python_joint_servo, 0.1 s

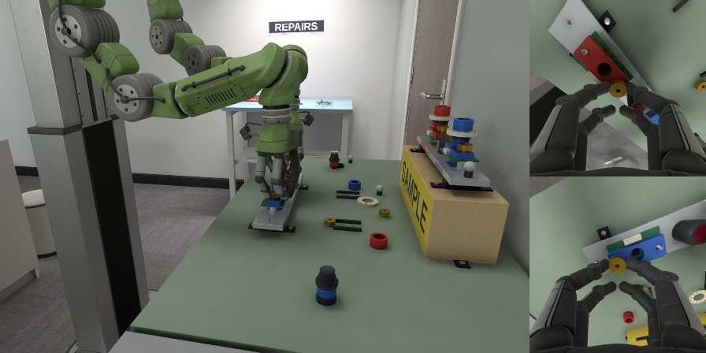R joints 3 5 22 80 131 133 58, 520 -223 83, 4 -1 -100, 33 94 0, 19, tips 19 -18 147, 18 17 147, -18 9 144, -18 -10 144. L joints -29 9 43 43 145 121 -54, 493 -60 84, -8 -9 -99, 74 -67 0, 20, tips 19 17 147, 18 -18 146, -18 -10 144, -18 11 144. Torso joints 812. Base. Camera 647 -929 366, -21 92 -33, 98 21 -2
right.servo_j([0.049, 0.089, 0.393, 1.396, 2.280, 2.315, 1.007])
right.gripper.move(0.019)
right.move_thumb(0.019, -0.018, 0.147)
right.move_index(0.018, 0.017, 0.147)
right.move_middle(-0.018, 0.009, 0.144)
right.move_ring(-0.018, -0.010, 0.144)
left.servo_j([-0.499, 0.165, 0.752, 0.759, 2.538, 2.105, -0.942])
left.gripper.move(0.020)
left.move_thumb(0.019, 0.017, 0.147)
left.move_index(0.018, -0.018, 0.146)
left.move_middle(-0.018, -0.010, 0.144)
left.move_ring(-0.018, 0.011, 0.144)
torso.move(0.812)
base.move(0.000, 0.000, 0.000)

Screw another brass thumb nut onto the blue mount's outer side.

right.servo_j([0.068, 0.119, 0.349, 1.410, 2.243, 2.375, 1.455])
right.gripper.move(0.004)
right.move_thumb(0.019, -0.013, 0.145)
right.move_index(0.018, 0.012, 0.145)
right.move_middle(-0.018, 0.013, 0.145)
right.move_ring(-0.018, -0.014, 0.145)
left.servo_j([-0.507, 0.174, 0.810, 0.658, 2.491, 2.134, -1.461])
left.gripper.move(0.005)
left.move_thumb(0.019, 0.014, 0.146)
left.move_index(0.018, -0.014, 0.145)
left.move_middle(-0.018, -0.014, 0.146)
left.move_ring(-0.018, 0.015, 0.146)
